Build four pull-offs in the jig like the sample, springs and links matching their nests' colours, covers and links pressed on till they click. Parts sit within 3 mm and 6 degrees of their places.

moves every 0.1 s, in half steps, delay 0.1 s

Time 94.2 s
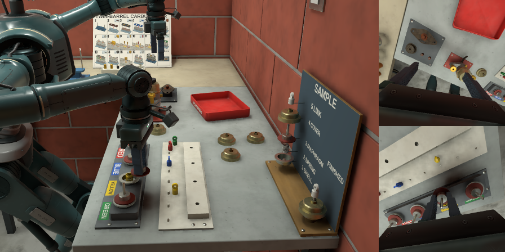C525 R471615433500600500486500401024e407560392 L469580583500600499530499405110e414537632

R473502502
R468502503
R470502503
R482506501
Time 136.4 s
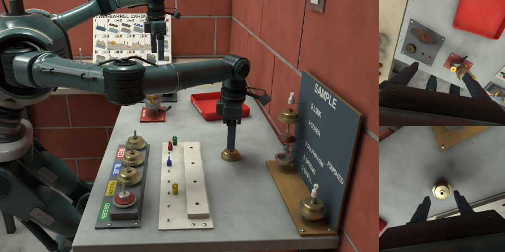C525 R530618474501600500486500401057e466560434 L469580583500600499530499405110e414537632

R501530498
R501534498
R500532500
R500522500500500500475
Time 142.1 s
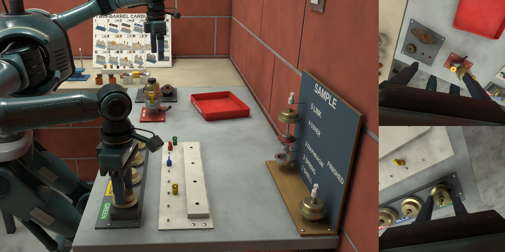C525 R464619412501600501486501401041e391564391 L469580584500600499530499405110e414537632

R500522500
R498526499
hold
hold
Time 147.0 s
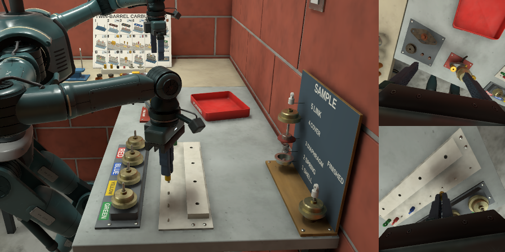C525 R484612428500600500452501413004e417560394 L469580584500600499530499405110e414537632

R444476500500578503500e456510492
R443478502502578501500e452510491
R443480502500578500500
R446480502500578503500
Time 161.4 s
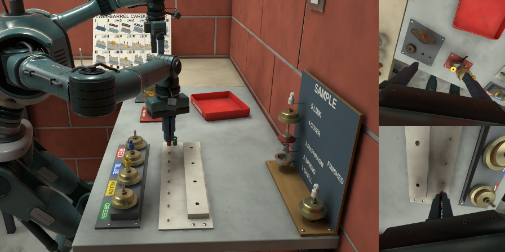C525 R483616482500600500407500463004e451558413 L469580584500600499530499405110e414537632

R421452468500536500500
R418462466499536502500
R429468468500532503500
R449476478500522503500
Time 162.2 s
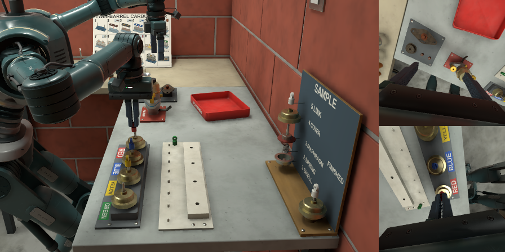C525 R462604474500600500400500496004e438557403 L469580583500600499530499405110e414537632

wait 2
R500500510
R500502520
R499502524
R500504520
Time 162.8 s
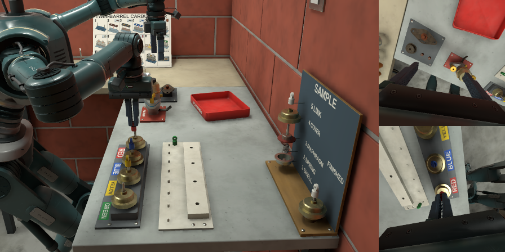C525 R462604476500600500400500496004e441556405 L469580583500600499530499405110e414537632

R500504513
R500506507
R500510503
R500514500
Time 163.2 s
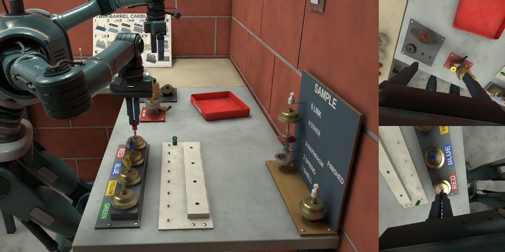C525 R462605479500600500400500496004e443557406 L469580583500600499530499405110e414537632

R500516500
R500514500
hold
R498502499
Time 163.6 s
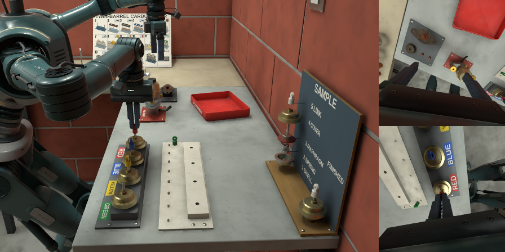C525 R462608479500600500400500496004e442557406 L469580583500600499530499405110e414537632

hold
hold
R500510500
R500516500
R500520500
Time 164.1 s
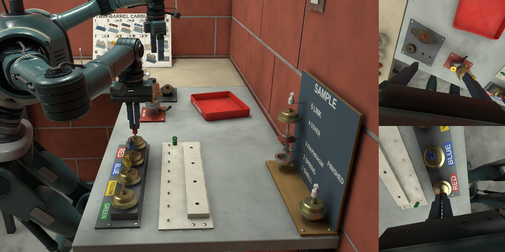C525 R462608479501600500400501496004e442557406 L469580584500600499530499405110e414537632

R500524500
R498524499
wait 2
R500516500
R500508500e498494499
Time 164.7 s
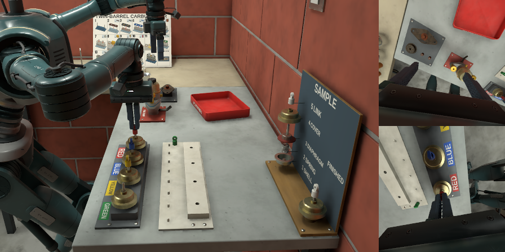C525 R462608479501600500400501496004e442557406 L469580584500600499530499405110e414538632

R500504500
R500502500502500501512
hold
R500500500
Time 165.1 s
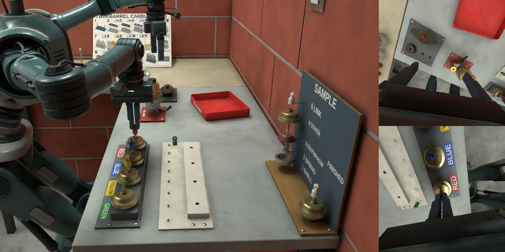C525 R462608479500600500400500496013e442557406 L469580584500600499530499405110e414537632

hold
hold
hold
R500484500
R502468501500496500503
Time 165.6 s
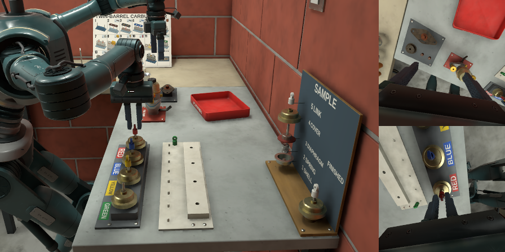C525 R462608479500600500400500496016e442556406 L469580583500600499530499405110e414537632

R511460506500478500500
R524462511498456499500
R547474523498436499500
R566490532500426500500
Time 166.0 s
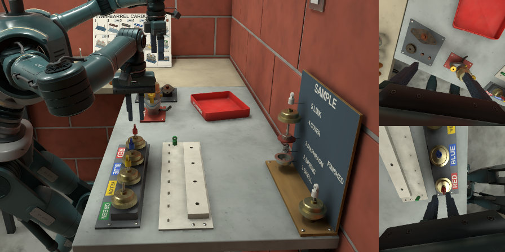C525 R465600480500600500403500475019e446554410 L469580583500600499530499405110e414537632

R575504537500422500500
R575514537501420498500e540496540
R567530534501418498500
R560546530501420498500
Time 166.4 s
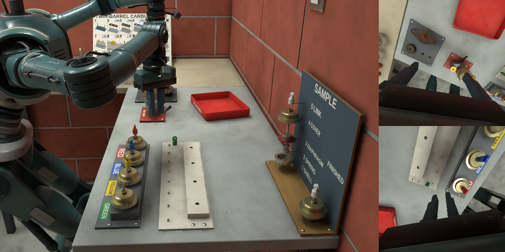C525 R480601488500600500431500427019e455554418 L469580583500600500530499405110e414537632

R544560521501424498500
R532564514500430497500
R517554508500446497500
R508536503501464498500
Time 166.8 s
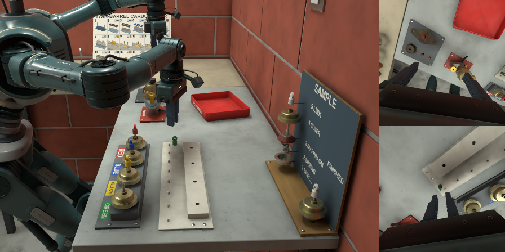C525 R489613491500600500477500403019e459559423 L469580583500600499530499405110e414537632

R502516501501482498500
hold
hold
R500500500
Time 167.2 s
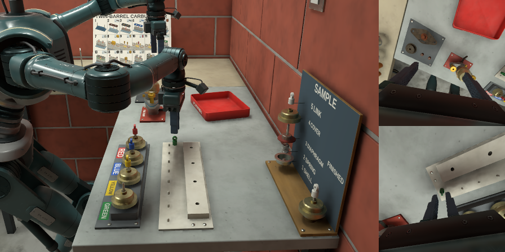C525 R489617492500600500489500401019e459560423 L469580583500600499530499405110e414537632

hold
hold
R500516500
R497532500
R497536500499502502500
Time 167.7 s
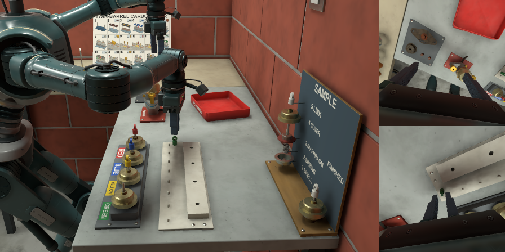C525 R489620492500600500488500401019e459561423 L469580583500600499530499405110e414537632

R499530502500502500481
R499520502
hold
R500502500
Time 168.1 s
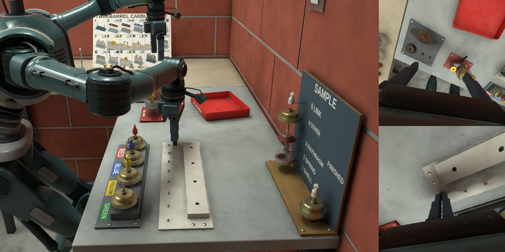C525 R489624492500600500488500401004e459562423 L469580583500600499530499405110e414537632

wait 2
R500486500500502500500
R500466500500508500500
R500436497500520500500e498470496 Le500500500
R497418490499530502500
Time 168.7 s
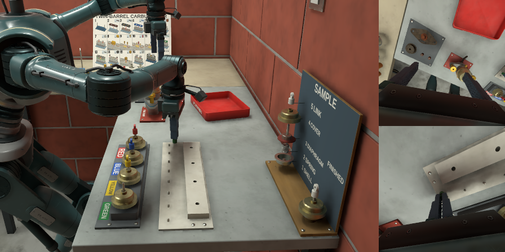C525 R489619492500600500484500401004e459560423 L469580583500600499530499405110e414537632

R492422471499534502500
R486440449499536502500
R480466427500536500500
R475484413500536500500
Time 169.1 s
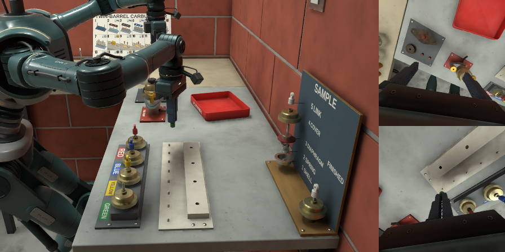C525 R487605485500600500460500409004e453555415 L469580584500600499530499405110e414537632

R475496408500538500500
R474500405499538502500
R474502405499538502500
R475500408500538500500
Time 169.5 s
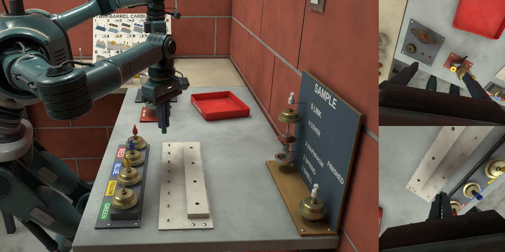C525 R481604465500600500437500423004e437557402 L469580583500600499530499405110e414537632

R475500408500538500500
R475500408500538500500
R475502408499538502500
R475500408499538502500
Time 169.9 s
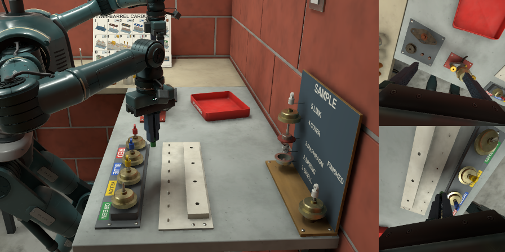C525 R476604446500600501418501443004e419559394 L469580583500600499530499405110e414537632

R476500406500538500500e421512482
R476500406500538500500e424514488
R473500407500538500500e430518492
R475500408499538502500
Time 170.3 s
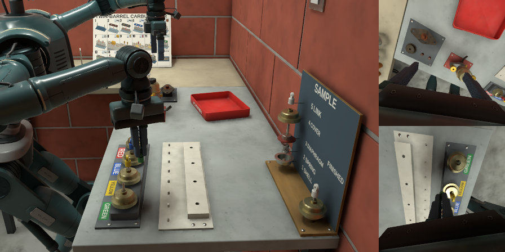C525 R470604427500600501405500468004e403562391 L469580583500600499530499405110e414537632

R477500412499536502500
R479500421498532499500
R484500442498524499500
R489500464500514500500
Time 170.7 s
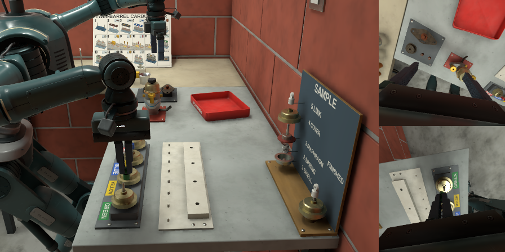C525 R465604410500600500400500492004e393563391 L469580583500600499530499405110e414538632

R496500482499506502500
R499500494
hold
hold
